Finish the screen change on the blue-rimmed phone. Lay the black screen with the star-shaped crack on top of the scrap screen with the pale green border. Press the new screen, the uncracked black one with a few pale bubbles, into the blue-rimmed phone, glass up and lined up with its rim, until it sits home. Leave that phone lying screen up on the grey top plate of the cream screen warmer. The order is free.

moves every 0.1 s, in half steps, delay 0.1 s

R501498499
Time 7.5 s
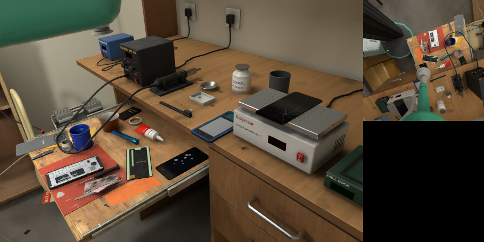C530 R460534399501600500461500592040e462403349

R501504499
R501518499e500520503
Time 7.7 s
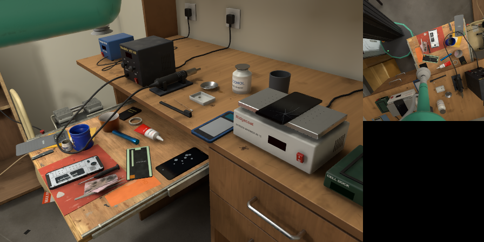C530 R460534399501600500461500592040e462403349

R500536497e499538501
R500548497e499548501
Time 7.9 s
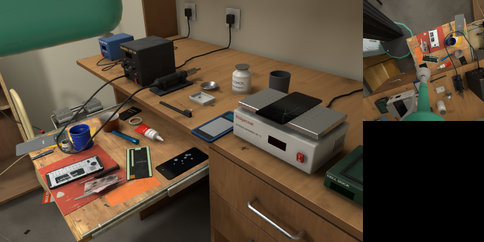C530 R460538399501600500461500592040e462408349

R501548499e498548504
R501546499e498546504
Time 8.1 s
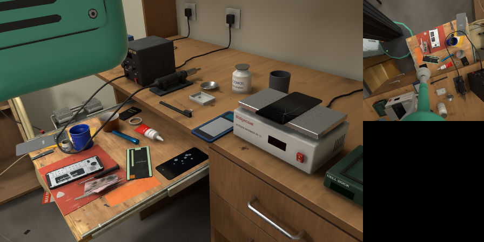C530 R459544399501600500461500592040e462413350

R501536499e499540499
R500520497e500528494
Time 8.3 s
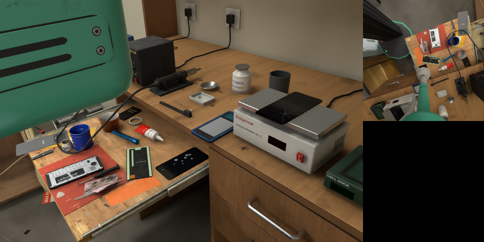C530 R460548399501600500461500592040e462417350

hold
hold
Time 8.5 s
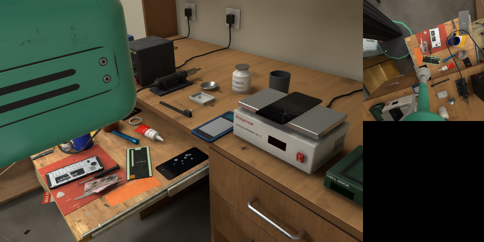C530 R459549399501600500461500592040e462418349

hold
hold
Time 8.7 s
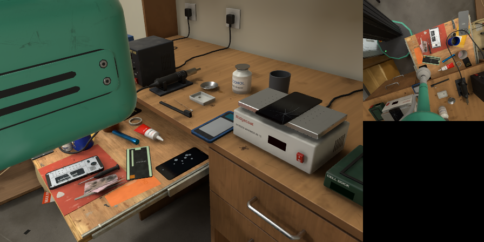C530 R459549399501600500461500592040e462418349

R504502496500502500500
R520504493504514502500
R539506487511526503500
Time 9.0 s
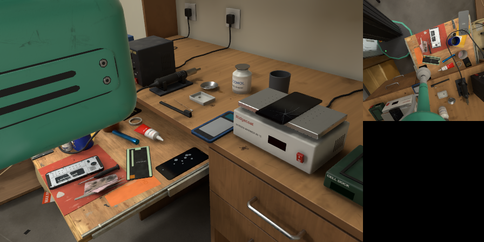C530 R460549399501600500463500593040e463418348

R569512475524536503500
R593520465534542502500
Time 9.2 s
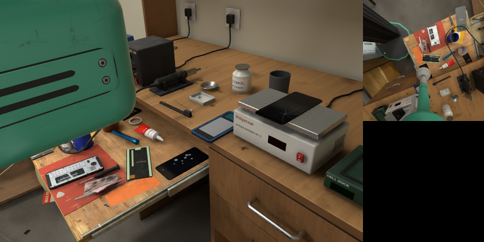C530 R465550397500600506474494596040e467416346

R606524459540548499500
R611526459540550496500
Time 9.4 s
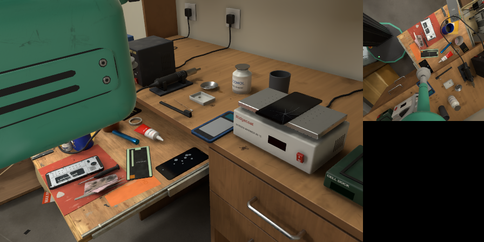C530 R473552395501599515485485598040e469416344

R612524464539552495500
R619524468537552496500
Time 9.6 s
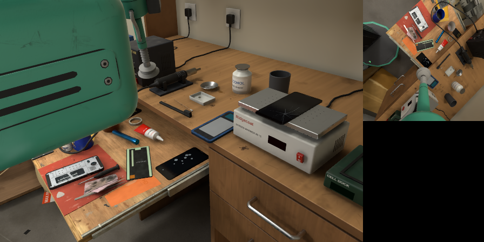C530 R484555390506596529504471596040e474416342

R622524474534556496500
R621524480530556497500
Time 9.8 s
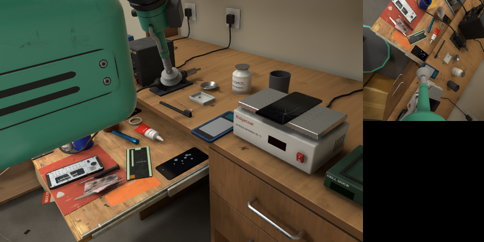C530 R499558386515590542525456586040e485420342

R627522488526558499500
R626520494521558503500
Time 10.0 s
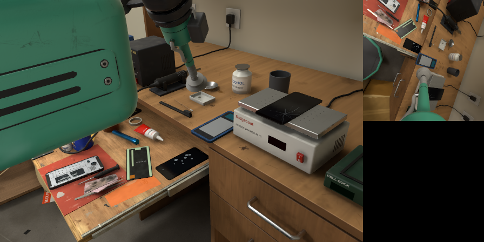C530 R512560385524585547542447574040e492425343

R625518501508554512500
R619516506493548522500
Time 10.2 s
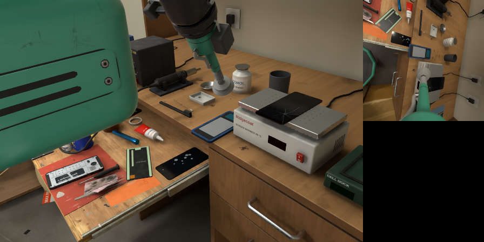C530 R525563384532583546558444560040e498428343

R607514514480544531500
R593514516470540538500
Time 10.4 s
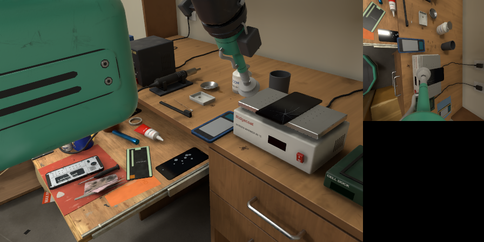C530 R538565386530588537572453551040e503429343

R578510516465534542500
R567508512464530541500
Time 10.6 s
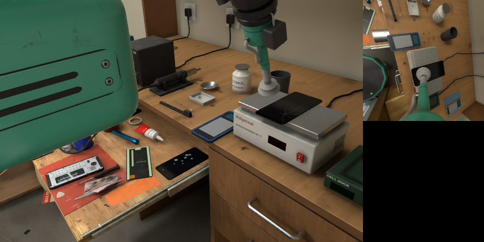C530 R545566388524593527582466546040e505431344

R549508504468526534500
R527508503475520526500
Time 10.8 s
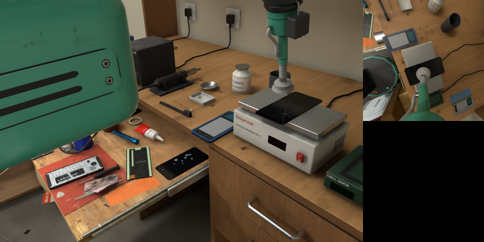C530 R554567390509599509592489538040e513440348

R510504499486512515500
hold
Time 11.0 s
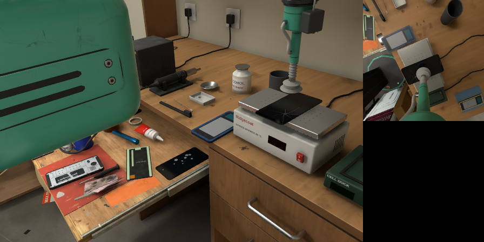C530 R556568391501600501595499532040e515445349

R499496496
hold
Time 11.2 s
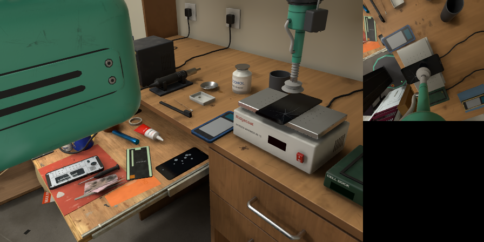C530 R556568391500600500595500531040e515445349

hold
hold
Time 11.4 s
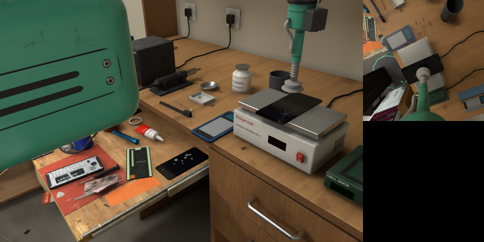C530 R556568391500600500595500531040e515445349

hold
R499498496
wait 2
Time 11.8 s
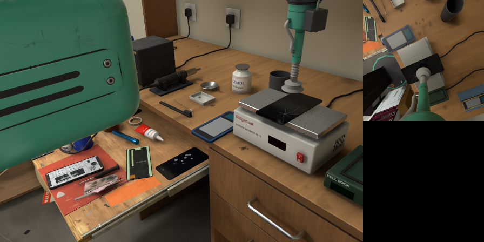C530 R556568390500600500595500531040e515445349

hold
R499510496
R497520494
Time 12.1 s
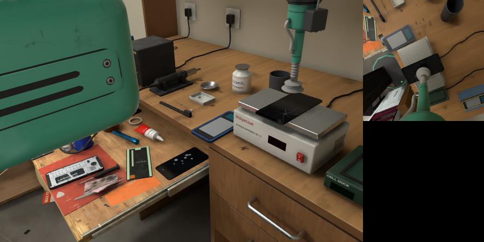C530 R556568390500600500595500531040e515445349

R496530493
R497532494
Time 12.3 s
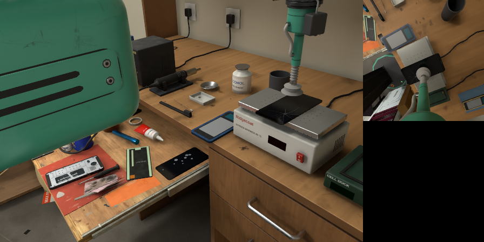C530 R556571390500600500595500531040e516447350

R497530497
R497524497
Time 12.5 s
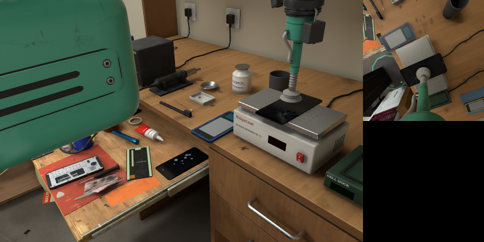C530 R556574390500600500595500531040e516448350

R497520497
R499514496500500500460
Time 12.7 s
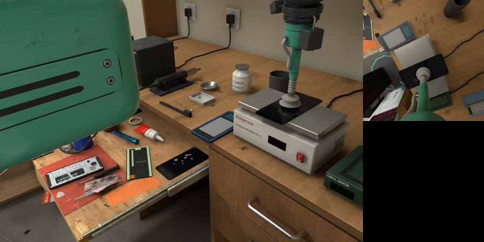C530 R555577390500600500595500531040e517451351

R499512496
R500510497
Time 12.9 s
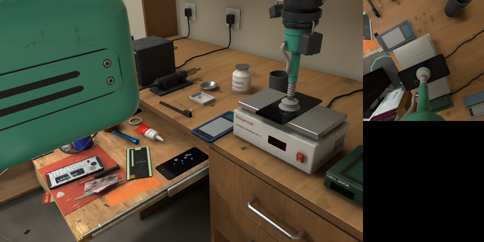C530 R555578389500600500595500531040e517452351

hold
hold
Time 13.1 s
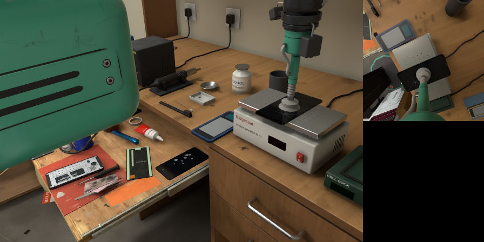C530 R555579389500600500595500531000e518453351

hold
hold
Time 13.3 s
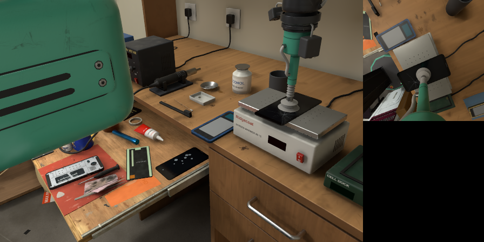C530 R555579389500600500595500531000e518453351

hold
hold
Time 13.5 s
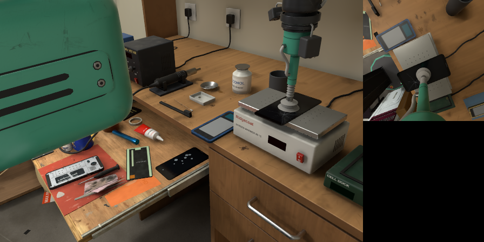C530 R555579389500600500595500531000e518453351

R496488501503498495500
R486470505509494489500
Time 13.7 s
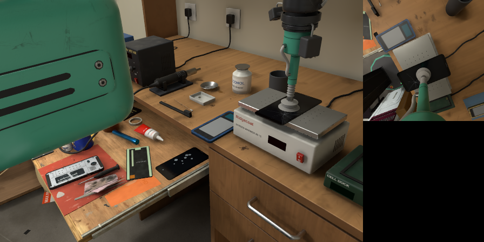C530 R555579389500600500595500531000e518453352

R461456513521488478500
R432456518533482471500
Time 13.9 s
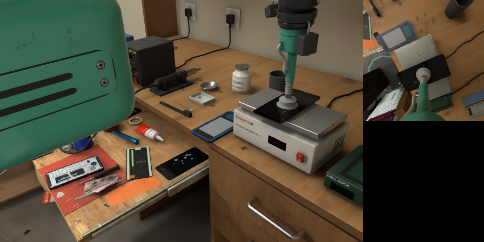C530 R553576390504600503594496533000e515449351

R410472519539478468500
R404490519540478470500
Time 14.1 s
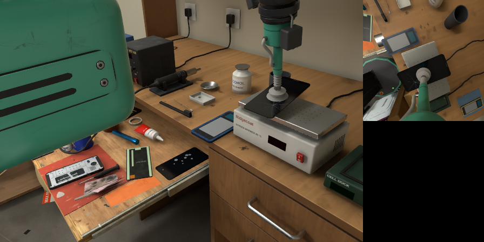C530 R546572391514598515591481538000e509439349

R401510519540476472500
R390526524541472474500
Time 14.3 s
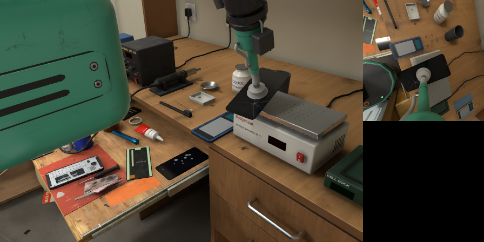C530 R536570392523593530584465541000e503435349

R387540521540468475500
R387552521535466479500
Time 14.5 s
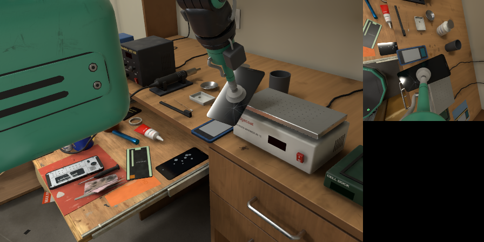C530 R521574395529582549574448544000e496442355

R390560524526466484500
R392568527518464490500
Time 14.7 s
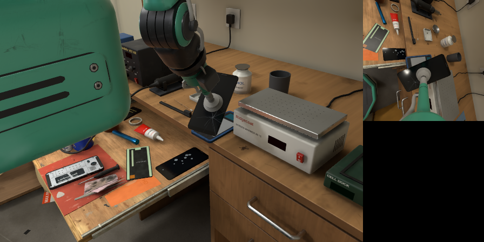C530 R509580396527574561564438546000e491453361

R395574530506464495500
R398578530493464498500
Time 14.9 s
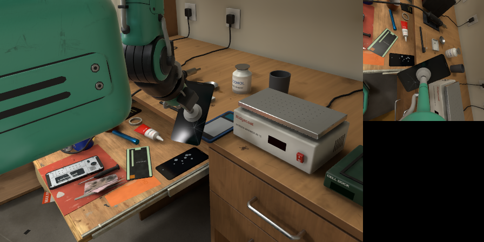C530 R498587399522570568556434551000e485463365

R402578532476466500500
R406578533462468502500
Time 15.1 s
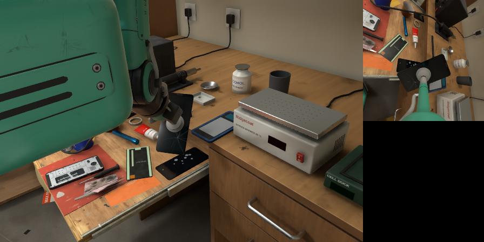C530 R487595402514573567548436560000e478468368

R412578536449470503500
R422576535440472502500
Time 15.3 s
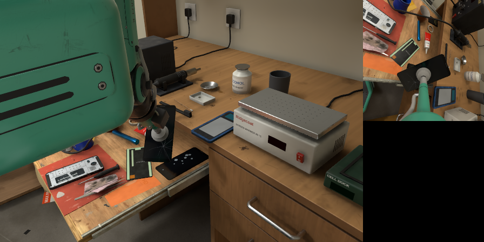C530 R479602405508580560542443570000e475469369

R430568533438474502500
R440560529441476500500
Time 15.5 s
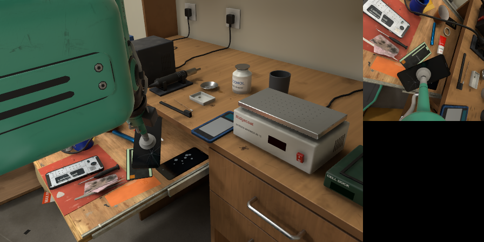C530 R469612409501593538532464587000e467471373

R453550523446480497500
R468538515456484499500
